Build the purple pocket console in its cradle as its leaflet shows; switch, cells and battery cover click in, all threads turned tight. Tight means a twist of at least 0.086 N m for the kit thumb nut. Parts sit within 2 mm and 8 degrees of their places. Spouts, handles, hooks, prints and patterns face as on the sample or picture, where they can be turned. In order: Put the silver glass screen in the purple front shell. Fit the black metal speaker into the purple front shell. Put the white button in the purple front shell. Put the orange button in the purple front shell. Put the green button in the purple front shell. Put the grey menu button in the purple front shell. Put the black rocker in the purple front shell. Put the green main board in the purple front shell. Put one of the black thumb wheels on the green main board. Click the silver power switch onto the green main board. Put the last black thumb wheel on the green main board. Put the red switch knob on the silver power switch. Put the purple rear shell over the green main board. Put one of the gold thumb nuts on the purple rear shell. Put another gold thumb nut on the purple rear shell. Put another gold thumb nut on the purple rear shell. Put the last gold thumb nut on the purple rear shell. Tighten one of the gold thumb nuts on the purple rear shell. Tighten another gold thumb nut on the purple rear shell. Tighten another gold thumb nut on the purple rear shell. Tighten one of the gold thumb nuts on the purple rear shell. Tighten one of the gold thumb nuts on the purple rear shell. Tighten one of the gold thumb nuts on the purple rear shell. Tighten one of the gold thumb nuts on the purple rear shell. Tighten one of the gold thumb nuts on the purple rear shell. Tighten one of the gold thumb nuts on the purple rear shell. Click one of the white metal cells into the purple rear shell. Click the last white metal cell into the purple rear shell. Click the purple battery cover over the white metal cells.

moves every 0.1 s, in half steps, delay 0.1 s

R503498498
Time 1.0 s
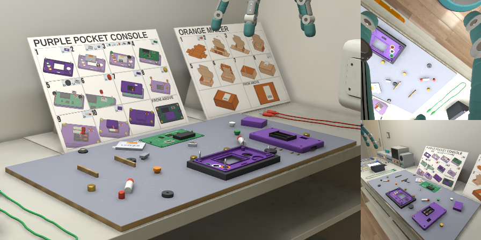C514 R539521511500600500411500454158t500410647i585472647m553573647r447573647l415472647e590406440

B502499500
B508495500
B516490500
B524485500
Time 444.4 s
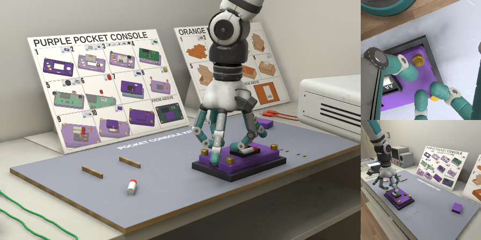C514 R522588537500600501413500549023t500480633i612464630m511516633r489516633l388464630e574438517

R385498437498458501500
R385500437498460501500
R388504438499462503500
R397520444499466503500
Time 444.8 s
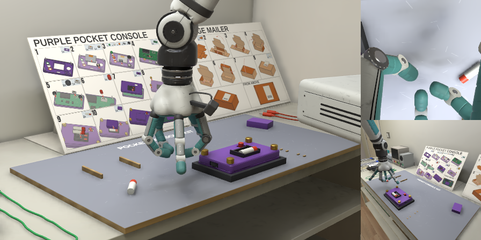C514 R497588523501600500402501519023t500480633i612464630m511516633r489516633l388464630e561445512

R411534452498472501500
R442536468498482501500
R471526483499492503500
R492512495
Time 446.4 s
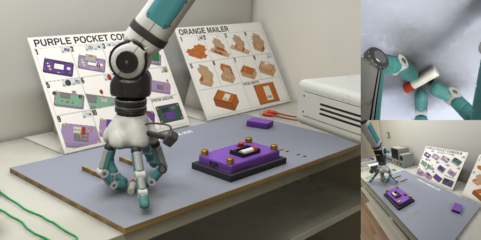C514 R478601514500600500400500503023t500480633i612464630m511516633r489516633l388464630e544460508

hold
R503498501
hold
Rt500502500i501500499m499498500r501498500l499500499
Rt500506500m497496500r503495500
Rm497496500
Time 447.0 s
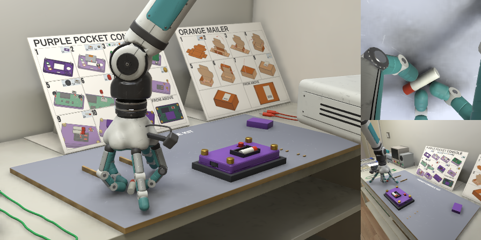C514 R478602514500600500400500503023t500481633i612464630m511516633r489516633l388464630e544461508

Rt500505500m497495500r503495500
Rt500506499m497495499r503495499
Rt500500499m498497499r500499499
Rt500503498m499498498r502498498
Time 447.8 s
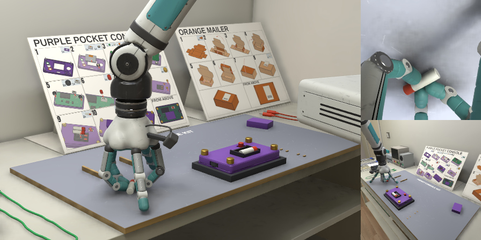C514 R478602514500600500400500503012t500487633i609465633m508512633r492512633l391465633e544461508

R502492499i494502505l506502505
R504484500r502495497l505502504
R514464508499504498500i497501502l506502504
R531446519498508497500l502501502
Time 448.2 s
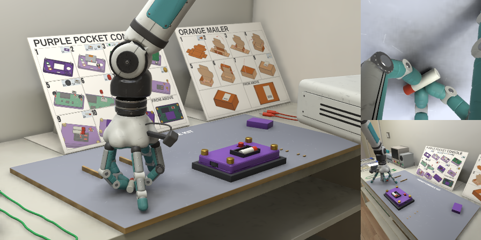C514 R478601514500600500400500503012t500487633i603467638m508512633r492512633l398467638e545460508

R554434537495516496500
R581434553493526493500i501500499l501500501
R598450566491532489500
R603470570493536488500l501500500
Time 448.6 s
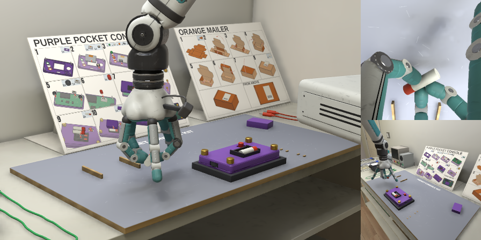C514 R487589519502600497401502512012t500487633i597468642m508512633r492512633l401468640e555449511

R606486571493538485500l499500499
R607494572493538485500
R607500572495542484500l502501501
R606502571497542483500
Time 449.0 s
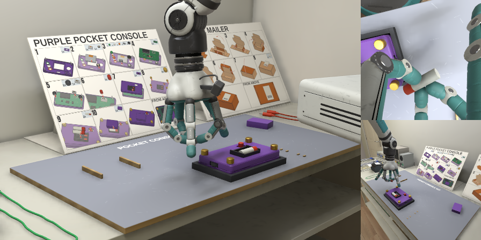C514 R512584536510599488410514541012t500487633i595469643m508512633r492512633l402468641e566443520

R596510563498540485500l504501502
R581520553499536487500l504501502
R554526537501524490500
R529524520500512493500l504501502
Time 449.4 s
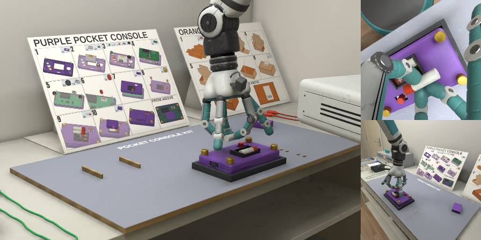C514 R531585549515597482426523563012t500487633i595469643m508512633r492512633l405469642e572442528

R512512504
R504502500502500499500
hold
Rm497495496l502501501
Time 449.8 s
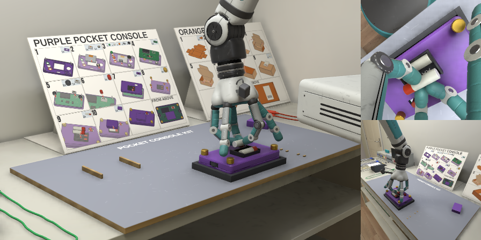C514 R536589553518597481433526569012t500487633i595469643m508512633r492512633l409470644e571444531

hold
R503504501508502502500
R504508500514502503500
R503508498
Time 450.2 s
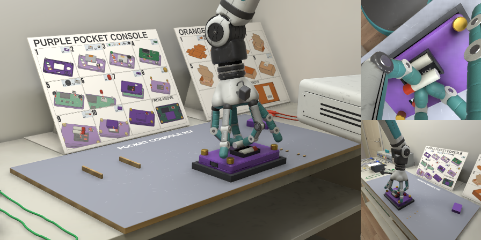C514 R536590553517597485433523571012t500487633i595469643m508512633r492512633l410471645e571444531

R502508499
hold
hold
hold
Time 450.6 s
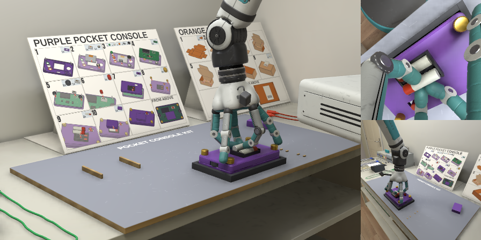C514 R536592553517598487433521571011t500487633i595469643m508512633r492511633l411471645e570444530

Rt500502499i502499499m499498498r501497498
Rt500499500i501500500m500499500r500499500
Rm500501500r500501500
Rt500499500m501501500r499501500
Rt500499500
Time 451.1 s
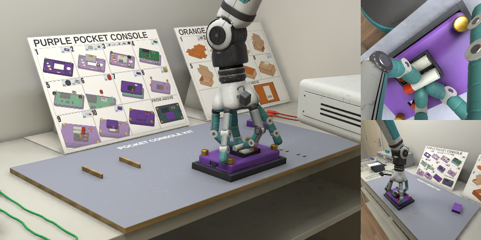C514 R536592553517598487433521571013t500486633i595469643m508512633r492512634l411471645e570444530

Rt500498500i502499499m501501500r498502500l498499499
Rt500497500i504498497m502502500l496499498
Rm501501500
R503496498i503499498
R503494498t500498500i501500500
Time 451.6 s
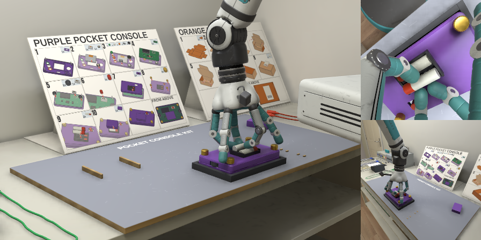C514 R536592553517598487433521571018t500483633i597468642m510514633r490514634l407470644e570444530

R502488499t500499500i503499498l496498497
R503482501t500501500i508497494r500500499l488496492
R503480498502500503500i507498495l487496492
R507484493505500508500i511496491l487496491
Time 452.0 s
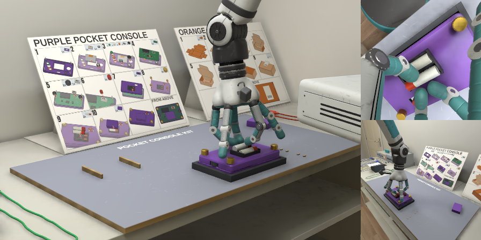C514 R536590553516598487433521571019t500482633i599468641m510514633r490514633l403469641e572443529

R510488489511498514500l491497493
R515494486517498520500i507498494l495498495
R515498486516498521500i506498494
R511500491511498514500i504499496l496499496
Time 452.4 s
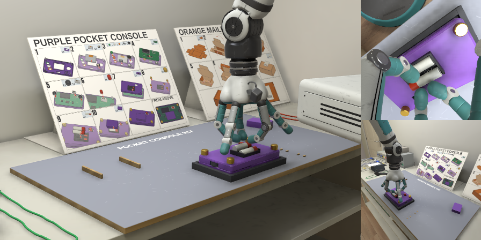C514 R538588551505600497431506572018t500483633i609464633m510514633r490514633l391465632e578438525

R505502497i504499497l496499496
R502500499501500502500l496499496
hold
hold
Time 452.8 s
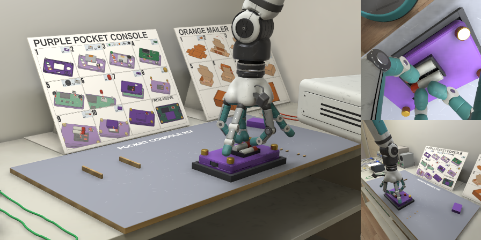C514 R538588550500600500430500571018t500483633i611464631m510514633r490514633l391465633e580437523

hold
R503504498
R504510500
R503512501
R502512499
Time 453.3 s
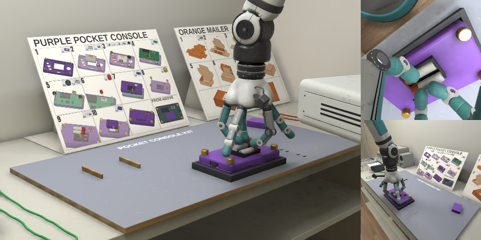C514 R539589550500600500430500571018t500483633i613463629m510514633r490514633l391465633e579437523

R503514498r500500501
R503518498
R503520498500502500500
R504518500m501502502
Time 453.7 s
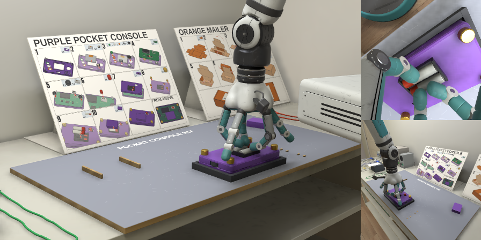C514 R538591550500600500430500572016t500483633i613463629m509512631r490512631l391465633e578438524

R506522499m501504504r500503504
R505526497r500504505
R505526497m501505506r500505506
Rm501507507r500506507
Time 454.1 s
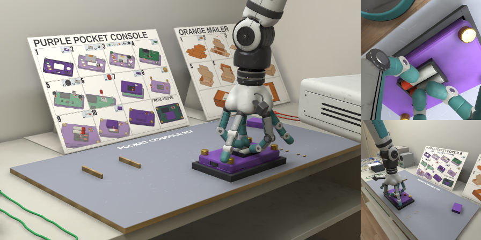C514 R538592550499600501431499572014t500483632i613463629m510510629r490510629l391465633e577439525

R505518497m501508508r500507508
R505510497r500508509
R505498497t500501500m501509509r500508509
R504490500m501509508r500509508
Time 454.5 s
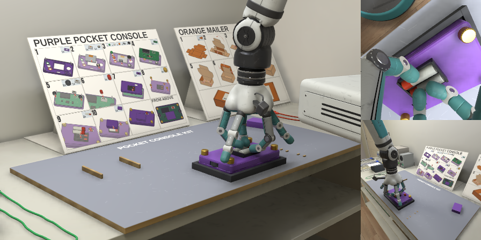C514 R538592550499600501431498572014t500483633i613463629m510510629r490511629l391465633e577438524

R503488501m501508507r500508507
R501488502m502506504r499506504
Rm501503501r499502501
Rm500497497r499497497
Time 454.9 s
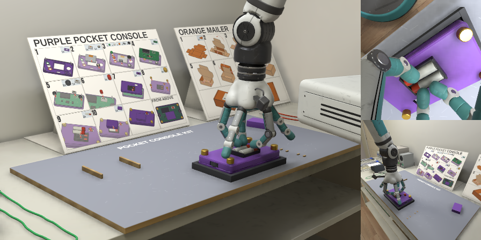C514 R539589550500600500431500572023t500484633i613463629m510519638r491519638l391465633e580437523

Rm499494495r500495495
Rr500495495
R503496501500498500500t500499500m500497497
R504490507500496500500t500495500m502502499r498502499
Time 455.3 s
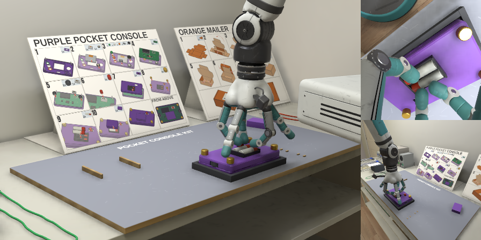C514 R539589550500600500431500572020t500484633i613463629m510516635r490516635l391465633e580437523

R506486517500490500500t500492500m504505499r496505500
R513488546500476500500t500490500m506508500r494508500
R518492578500462500500t500489500m507509500r493509500
R523496601500448500500t500489503m507510503r493510503
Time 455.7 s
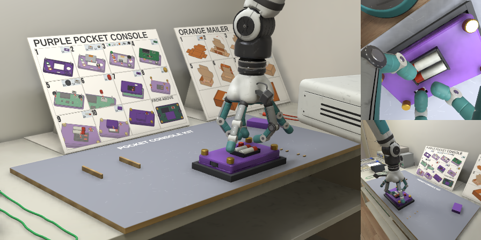C514 R540587555500600500424500565030t500476633i613463629m513518633r487518633l391465633e581437524

R527498615500440500500t500490506m506509506r493509506
R529500621500434500500
R529500621503430501500
R529498621503428501500m501501501
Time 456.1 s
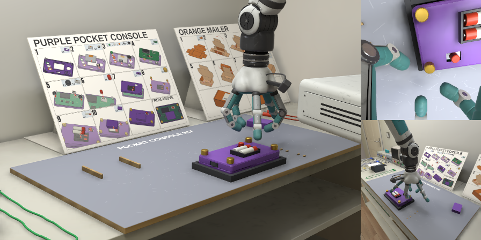C514 R545587579500600499404500527056t500464638i613463629m521529638r479529638l391465633e583440536

R528498620502426499500
R529498621502424499500
R529500621503424501500
R528502620503422501500
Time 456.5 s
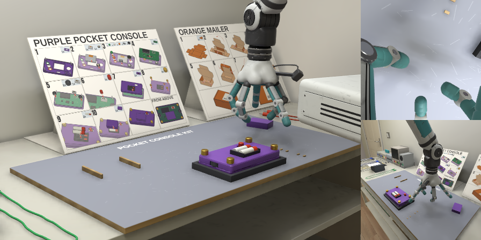C514 R551587606500600499404500473058t500463639i613463629m521530639r478530639l391465633e585447549

R528508617502422499500
R526524606502428499500
R520538589503438501500
R513536558503460501500
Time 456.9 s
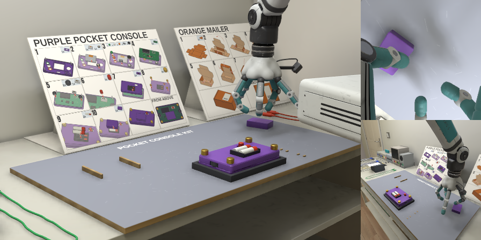C514 R556589631500600499433499425058t500463639i613463629m521530639r478530639l391465633e586458562

R508524528503480501500
R503510508503492501500
hold
R501500497500500500500
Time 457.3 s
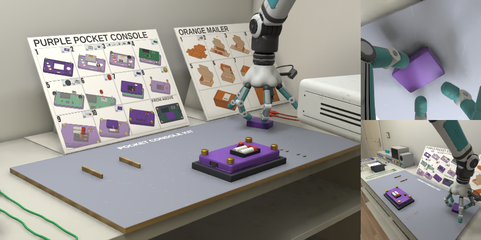C514 R558595639500600500450500413058t500463639i613463629m521530639r478530639l391465633e586465568

hold
hold
R500508500
R498520501
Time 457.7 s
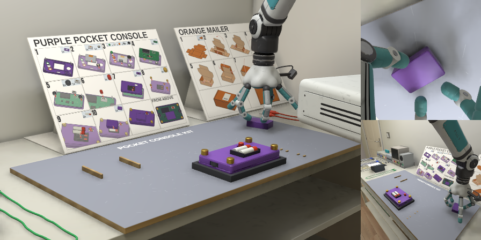C514 R558595639500600500450500413058t500463639i613463629m521530639r478530639l391465633e586465568

R500526500
R502522499
R502510499
hold
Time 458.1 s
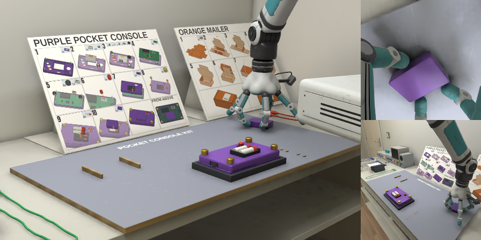C514 R558600640500600500450500413058t500463639i613463629m521530639r478530639l391465633e585468570

R502500499
hold
Rt500502498m499499498r501499498
Rt500505494m498496494r503496494
Rm498496494
Rm497496496r503496496
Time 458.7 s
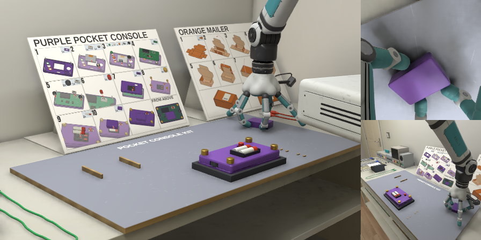C514 R558601640500600500450500413053t500466636i613463629m520528636r479528636l391465633e585468570

Rt500500501m497496499r503496499
Rt500498504i499500501m499499500r501499500
Rt500502502i495502504m499498499r501498499l499499499
Ri494502505m500499499r500500499l502500502
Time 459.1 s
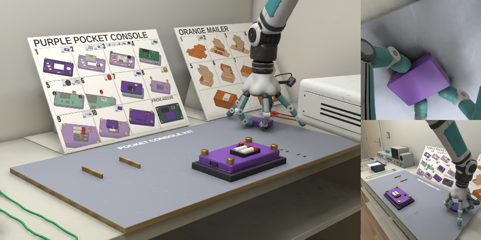C514 R558601640500600500450500413047t500466635i613463629m518525633r482525633l391465633e585468570

Rt500506496i494502505m498497498r502497498l504501503
Rt500505495i494502505m498497499l504502503
R502496499i494502505l504501503
R501490497i494502504r502496499l505502504
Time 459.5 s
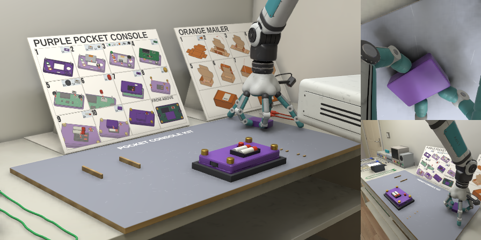C514 R558601640500600500450500413046t500468635i606466634m518525633r482525632l395466636e585468570

R500482493500498500500i494502504l506502504
R496462472500490500500i494502504r501496499l504501502
R490444447500482500500i494502504
R482436415500472500500i494502503m499497499l503501501
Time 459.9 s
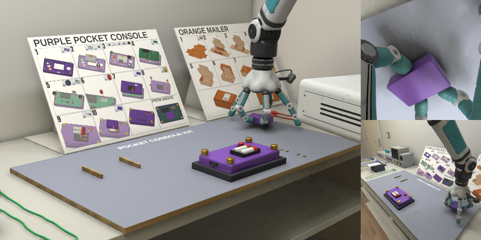C514 R557597637500600500453500412046t500468633i599468640m518525633r483524633l401468640e586464568

R478444386500462500500i496501502l505502503
R474464372500454500500
R473484371498452501500
R474494372497450499500
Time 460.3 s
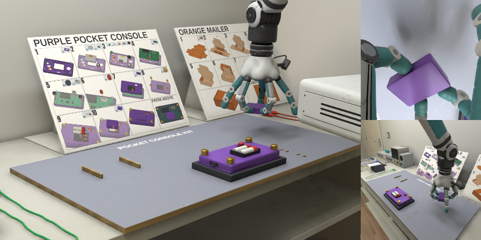C514 R552586615500600501478501403046t500468633i594470643m518525633r483524633l405469642e586449552

R474498372499450498500
R475500369500448500500
R475498369498444501500
R476498371498442501500m500496499
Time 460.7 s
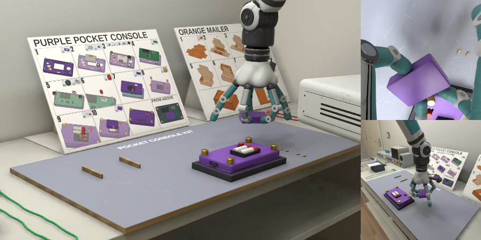C514 R546585587500600501516501401046t500468633i593469643m518525633r483524633l406470643e584441538

R475500374498442501500
R476502383498444501500
R480504400498450501500
R487510435497466499500
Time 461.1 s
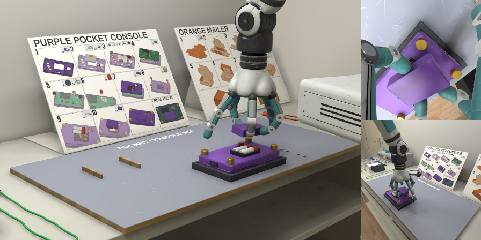C514 R540586560500600501556501417046t500468633i593469643m518525633r483524633l407470643e583436525

R495516465497482499500r500496498
R499512487498492501500
hold
hold
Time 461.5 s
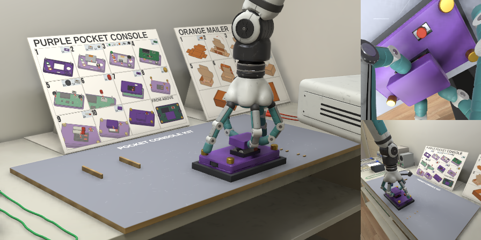C514 R539588550501600500569500428046t500468633i593469643m518525633r483524633l407470643e580437523

hold
R503504501
R504510502
R504514502
